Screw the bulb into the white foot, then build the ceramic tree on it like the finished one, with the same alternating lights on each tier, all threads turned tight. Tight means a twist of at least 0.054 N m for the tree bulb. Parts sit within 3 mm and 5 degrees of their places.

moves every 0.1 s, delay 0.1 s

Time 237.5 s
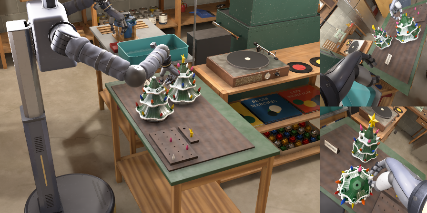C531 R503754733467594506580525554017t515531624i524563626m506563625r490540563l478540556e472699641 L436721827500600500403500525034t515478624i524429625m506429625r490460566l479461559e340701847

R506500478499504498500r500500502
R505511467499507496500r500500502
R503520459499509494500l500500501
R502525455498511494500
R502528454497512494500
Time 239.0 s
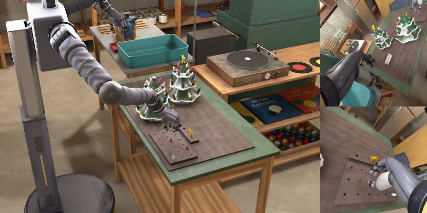C531 R510790673499600502600501505018t515531624i524563626m506563625r490540566l479539560e449702610 L436721827500600500403500525034t515478624i524429625m506429625r490460566l479461559e340701847

R500519494
R500516498
R500513500
R500508501
hold
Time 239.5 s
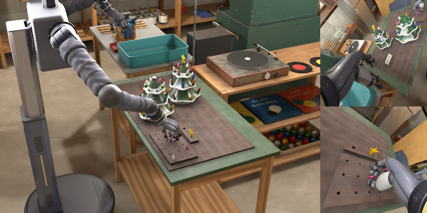C531 R510800669500600500600500502018t515531624i524563626m506563625r490540566l479539560e448707612 L436721827500600500403500525034t515478624i524429625m506429625r490460566l479461559e340701847

hold
Rt500503500i500496500m500496500
Rt500504500i500495500m500495500
Rt500504500i500494500
Rt500504500i500494500m500495500
Rt500504500i500494500m500495500
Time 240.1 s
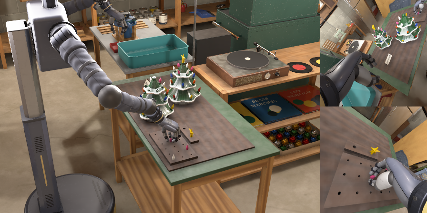C531 R510800669500600500600500502010t515534624i524559626m506559625r490540566l479539560e448707612 L436721827500600500403500525034t515478624i524429625m506429625r490460566l479461559e340701847

Rt500504500i500494500m500495500
Rt500502499i499498499m500499499
Rt500507497i499498498m500498498r500501498l500501498
Rt501508497i499498498m500497498r500500497l501500497
Rt501509498i499497499r500500497l501500497
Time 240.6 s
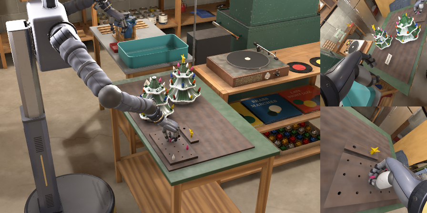C531 R510800669500600500600500502005t515536624i524554626m506556625r490540566l479539559e448707612 L436721827500600500403500525034t515478624i524429625m506429625r490460566l479461559e340701847

R500499500t500507498i499496499m500496498r500500497l501501497
R500493500m500495498r500500497l500500497
R500487500r500500497l500500498e502491496
R499485503r500500497l500500498e502490496
R497484509502498500500e501492496
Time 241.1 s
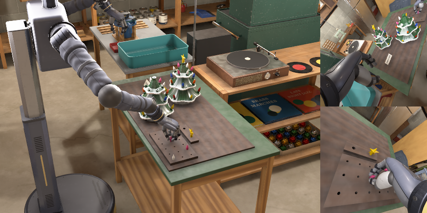C531 R510796669500600500600500502004t515537624i524554625m506556625r490540560l479539554e449704611 L436721827500600500403500525034t515478624i524429625m506429625r490460566l479461559e340701847

R495479517504495499500
R493474524505493499500r500501498l500501499
R491470531506491500500
R490468534507489500500
R489467536508488500500r499501499l500501499
